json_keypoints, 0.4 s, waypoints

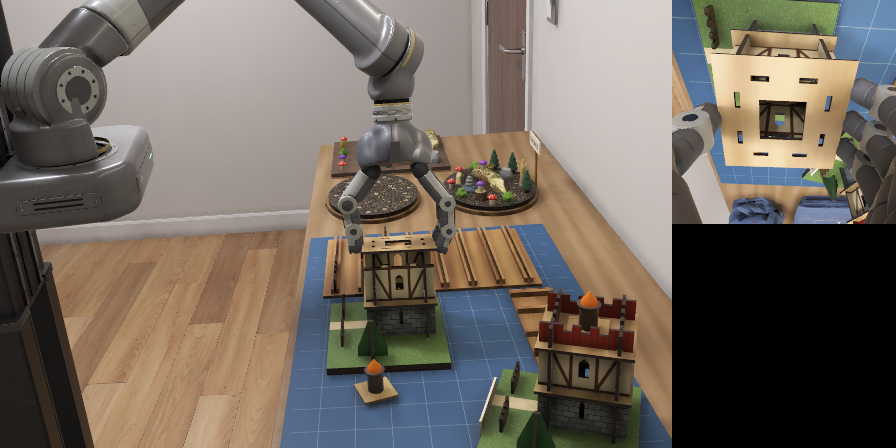R 546 -115 165, -3 -20 -98, 99 -15 0, 105, tips 0 -66 176, 30 62 178, 0 62 178, -30 62 178. Base. Camera 357 -1173 624, 8 92 -37, 99 -12 -8
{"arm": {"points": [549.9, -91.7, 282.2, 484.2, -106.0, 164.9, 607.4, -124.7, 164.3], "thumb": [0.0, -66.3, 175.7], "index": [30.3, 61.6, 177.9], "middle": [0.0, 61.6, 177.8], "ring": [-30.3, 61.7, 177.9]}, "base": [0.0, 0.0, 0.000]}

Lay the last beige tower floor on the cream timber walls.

{"arm": {"points": [547.8, -95.2, 275.8, 489.7, -109.4, 158.3, 598.0, -126.9, 158.0], "thumb": [0.0, -50.5, 176.1], "index": [30.3, 52.7, 177.8], "middle": [0.0, 51.7, 178.0], "ring": [-30.3, 53.9, 178.0]}}
